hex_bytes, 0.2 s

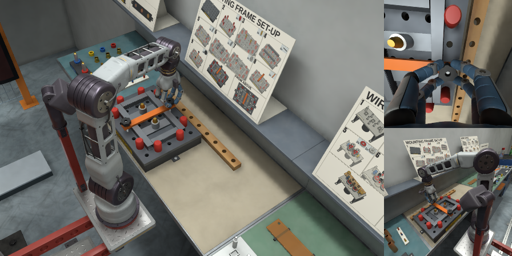R -88 1052 1132, -1 100 0, 76 0 66, 11, tips 19 -14 146, 18 13 145, -18 16 146, -18 -14 145. Base. Camera 1161, 0 73 68, 100 0 0

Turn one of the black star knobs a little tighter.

800800800800800800C727FE76D8278008C48318008BA832800757831800800800
